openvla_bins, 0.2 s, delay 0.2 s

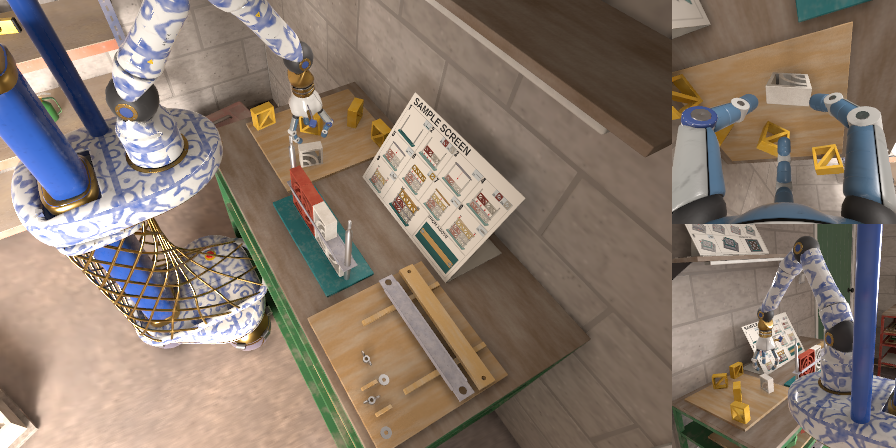R -76 -271 1240, 6 52 85, -97 -19 18, 67, tips 0 -41 146, 36 20 146, -36 21 147. Base. Camera 992, 0 -58 -81

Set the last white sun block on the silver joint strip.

128 131 134 128 128 128 120 128 128 128 128 128 128 128 128 128 128 128 128
